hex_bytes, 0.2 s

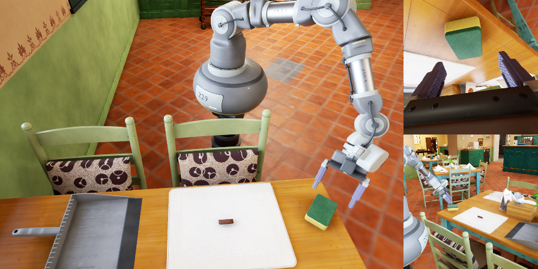R 379 639 434, -36 82 -45, 78 0 -63, 94. Camera 726, -1 67 74, 100 2 0

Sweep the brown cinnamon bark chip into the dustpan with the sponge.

80C7EF872800800800000
